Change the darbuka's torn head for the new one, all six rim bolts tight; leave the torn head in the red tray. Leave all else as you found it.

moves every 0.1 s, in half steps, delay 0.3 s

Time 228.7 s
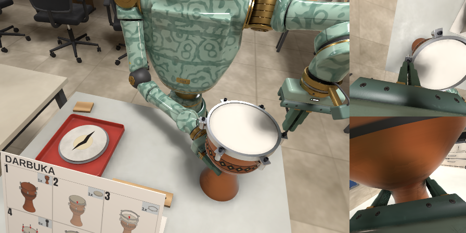C546 R553651342561510421421500439082e470640437 L576599339500600500402500518004e630549387

hold
L500498500502480499500
L498496501502464499500
L498498501500470500500
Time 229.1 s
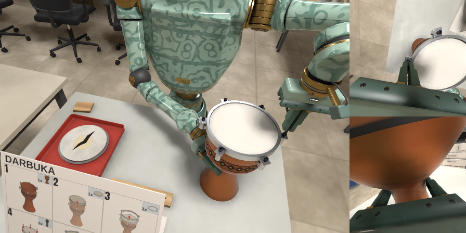C546 R553651342561510421421500439082e470640437 L576599339500600499402500519004e631549387

L498504501
L501506502
hold
hold
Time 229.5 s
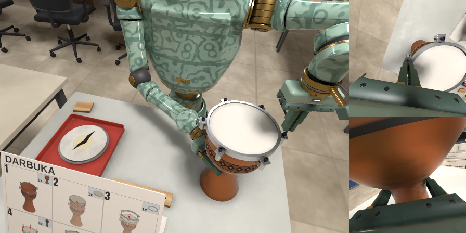C546 R553651342561510421421500439082e470640437 L576599339500600500400500501004e630548387

L500498500500482500500
L500496500500466500500
L500498500500472500500
L498504501
